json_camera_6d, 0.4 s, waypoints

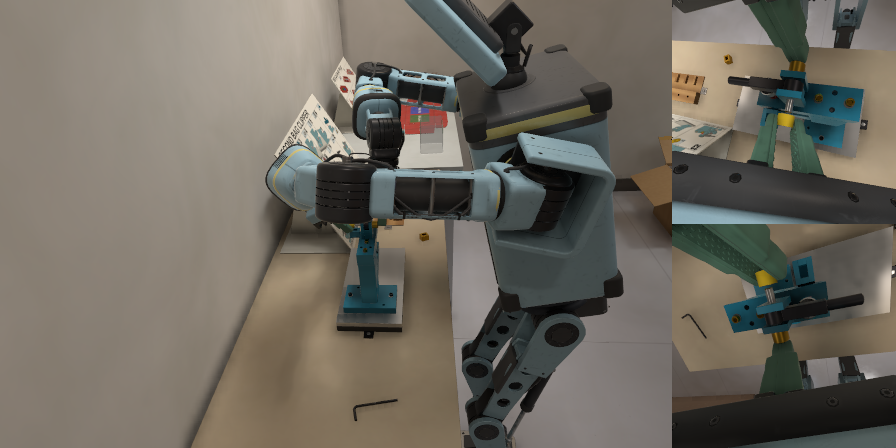R 110 -9 1171, 2 93 37, 16 -37 91, 0. L 28 0 1189, 62 53 58, -10 79 -61, 17. Base. Camera 851, -11 -85 -52
{"right": {"position": [0.110, -0.009, 1.171], "rotation": [-0.987, -0.043, 0.155, 0.160, -0.373, 0.914], "gripper": 0.000}, "left": {"position": [0.028, 0.000, 1.189], "rotation": [0.782, -0.319, -0.536, -0.097, 0.787, -0.610], "gripper": 0.017}, "base": [0.000, 0.000, 0.000]}

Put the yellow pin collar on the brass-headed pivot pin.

{"right": {"position": [0.109, -0.010, 1.172], "rotation": [-0.986, -0.051, 0.160, 0.167, -0.374, 0.912], "gripper": 0.000}, "left": {"position": [0.036, 0.001, 1.187], "rotation": [0.779, -0.325, -0.536, -0.097, 0.783, -0.615], "gripper": 0.000}, "base": [0.001, 0.000, 0.000]}
